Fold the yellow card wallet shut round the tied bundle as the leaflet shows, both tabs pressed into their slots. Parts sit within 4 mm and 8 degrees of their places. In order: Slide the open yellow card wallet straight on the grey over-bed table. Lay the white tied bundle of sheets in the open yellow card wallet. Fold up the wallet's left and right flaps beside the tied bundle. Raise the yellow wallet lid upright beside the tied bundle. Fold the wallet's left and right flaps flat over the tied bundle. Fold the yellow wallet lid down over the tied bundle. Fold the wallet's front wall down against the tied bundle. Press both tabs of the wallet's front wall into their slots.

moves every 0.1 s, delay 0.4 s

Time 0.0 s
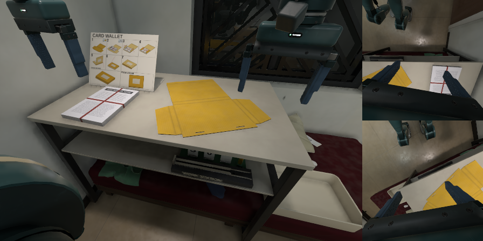C538 R548541322500600500410500544110e587498259 L433533338500600499410500544110e396491274 E526537

hold
R500498500 L500498500
R500492500e500492500 L500492500e500492500
R500484500e500483500 L500484500e500483500
R500477500e500478500 L500477500e500478500
R500474500e499477500 L500473500e501477500
R500474500e499477500 L500474500e501477500
R500476500e499477500 L500476500e501477500
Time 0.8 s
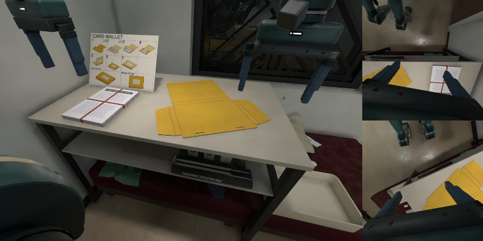C538 R548540322500600499410500544110e587499259 L433532338500600499410500544110e396492274 E526537

R500479500e500479500 L500480500e500479500
R500480500e500479500 L500480500e500479500
R500480500e501479500 L500480500e499480500
R500479500e500479500 L500479500e500479500
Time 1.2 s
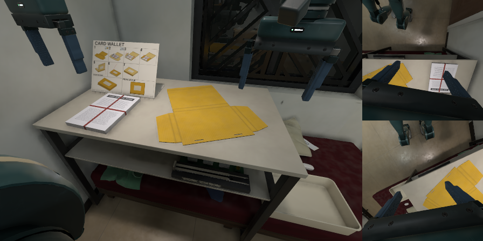C538 R548539322500600500410500544110e587499259 L433531338500600499410500544110e397491274 E526537

R500481500e501480500 L500481500e500480500
R500486500e502482500 L500486500e498481500
hold
hold
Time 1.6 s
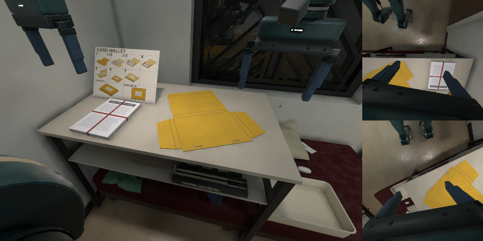C538 R548539322500600500410500544110e587498259 L433531338500600499410500544110e397491274 E526537

hold
hold
hold
hold
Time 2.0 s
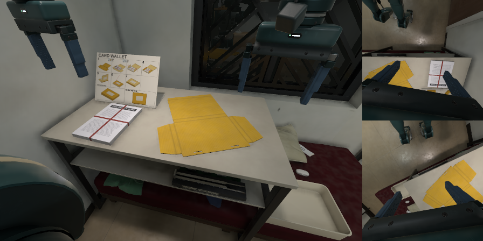C538 R548541322500600500410500544110e587498260 L433533338500600499410500544110e396491274 E526537

L500499500
L502498500501501499500
L504497501502502497500
L507495501503504495500
L509493501505505493500
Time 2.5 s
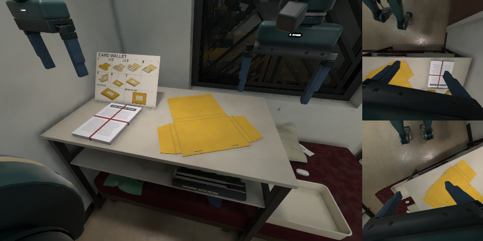C538 R548541322500600500410500544110e587498260 L433533338500600499410500544110e396491274 E526537

L511491501506506492500e489512500
L512488501507507491500e488515502
L514486502509508489500e487517502
L517483502511510488500e487519501
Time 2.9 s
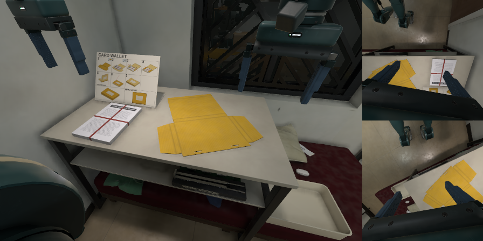C538 R548541322500600500410500544110e587498259 L434531338504600502412502547110e395492274 E526537

L519481502512511486500e487521502
L520478503515511484500e486524503
L522476507518511483500
L523478511520510483500
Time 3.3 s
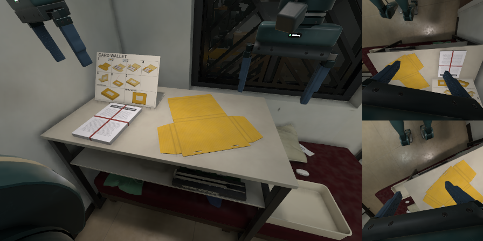C538 R548541322500600500410500544110e587498259 L440527339518598511417508556110e390498274 E526537

L522483516520507484500e491524507
L520488520519504486500e493519504
L519492522517503489500e496514505
L518496523516502490500e497512504
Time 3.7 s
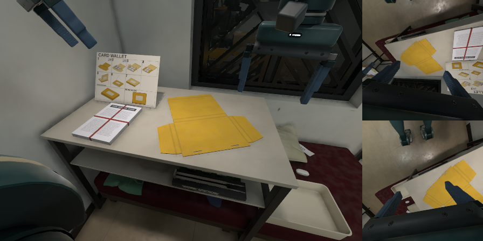C538 R548541322500600500410500544110e587498260 L448518341542587527430511571110e385508275 E526537

L517500524516500491500e497511503
L516502524516500492500e497510502
L517503523516500492500e498508502
L517505521516501492500e498508502
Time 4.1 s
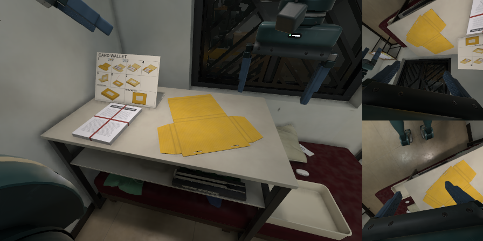C538 R548541322500600500410500544110e587498260 L457512349560566544438504578110e381516277 E526537

L517505517517501492500e498509502
L517504513517502492500e498508501
L518502508518503492500e499507502
L518501504519504491500e498509502
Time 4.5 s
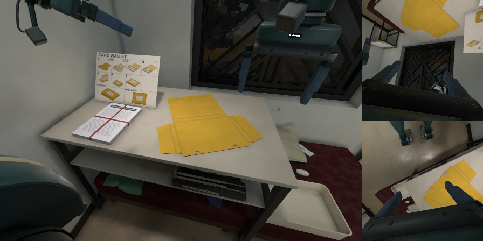C538 R548541322500600500410500544110e587498260 L465513359568546557438493579110e380520279 E526537

L518498499519504489500e498509502
L518495494520505488500
L517491488521507487500
L516485481523508486500e500515507
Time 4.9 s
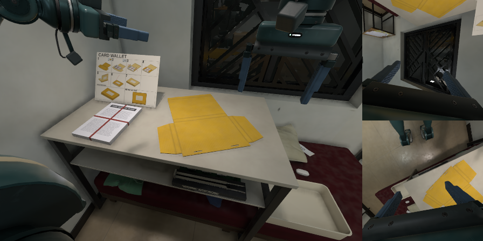C538 R548541322500600500410500544110e587498259 L472515364574523564439480577110e380523280 E526537

L515480475525511486500e502513510
L515480471524513488500e502515512
L515482468523515490500e504518516
L514487467521516493500e505518517
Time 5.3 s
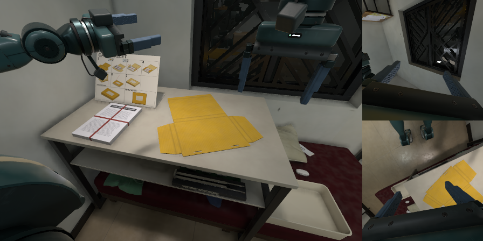C538 R548541322500600500410500544110e587498260 L480513362580491560441468574110e379528281 E526537

L514492466520517496500e506515516
L515498466519517499500e506512516
L516505466518517502500e508512517
L516511465518517505500e509512517
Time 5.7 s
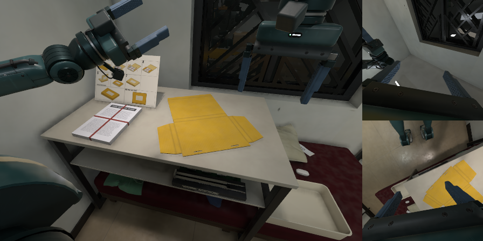C538 R548541322500600500410500544110e587498259 L486505351584459536447453570110e380534286 E526537

L517518465518518508500e510511517
Re500498500 L516525467517518511500e511508518
L516531470516517513500e511507518
L515536473516516515500e511505518
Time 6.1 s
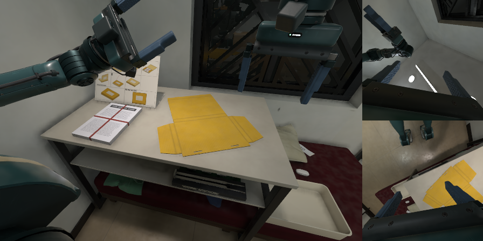C538 R548541322500600500410500544110e587498259 L492503336587452502463435566110e383540293 E526537

L513541477516515518500
L510543481516513520500
L508546486515511521500
L506547493515509522500
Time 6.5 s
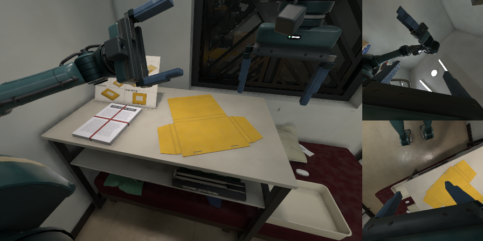C538 R548541322500600500410500544110e587498259 L499513322589468468489416554110e387545301 E526537

L504547498515507523500e513496515
L501546503514505523500e512493513
L499544507514504523500
L497542511515503523500
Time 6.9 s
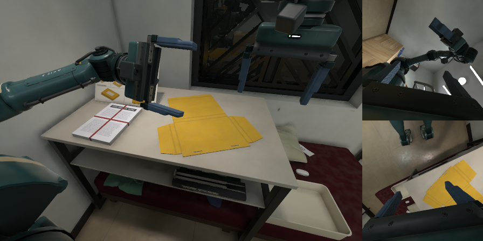C538 R548541322500600500410500544110e587498259 L504532313585502447523408533110e393546307 E526537

L495540515515501522500
L492537517515501522500
L490533518515501521500
L490529519515500520500
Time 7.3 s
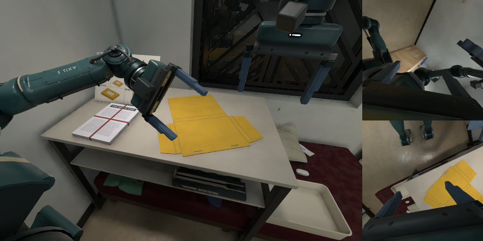C538 R548541322500600500410500544110e587498259 L505551314572541444555417511110e399544313 E526537

L489526519515500519500
L488522519515501518500
L488518519514501516500e511492507
L488515518514501515500e511489506
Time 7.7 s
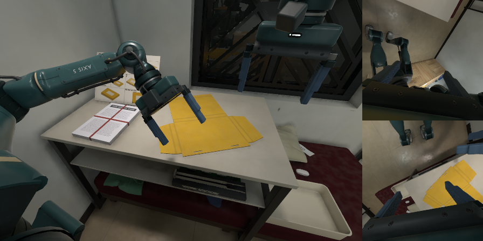C538 R548541322500600500410500544110e587498259 L502567321553572455578438493110e404542318 E526537

L488512517513502514500
L489509516512501513500
L490506515510501511500
L491504513509501510500
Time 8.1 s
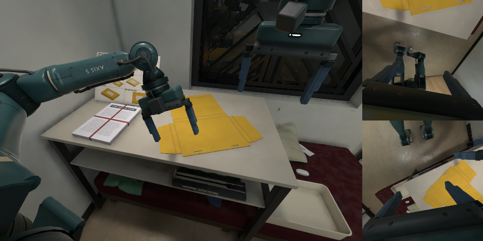C538 R548541322500600500410500544110e587498259 L497577329531591473591463482110e409540321 E526537

L493503511508501508500
L494502509507500507500
L495501507505500505500
L497500505504500504500
